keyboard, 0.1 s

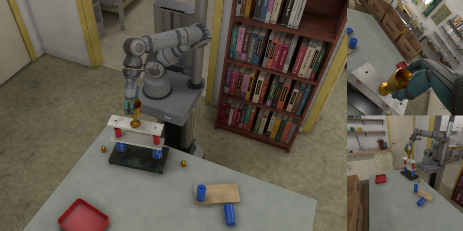R -148 834 832, 0 100 0, -23 0 -97, 51, tips 13 7 105, 17 70 105, 3 70 105. Base. Camera 1954, 0 73 69, 100 0 0

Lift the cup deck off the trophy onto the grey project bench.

> a3 r3 s5 x15
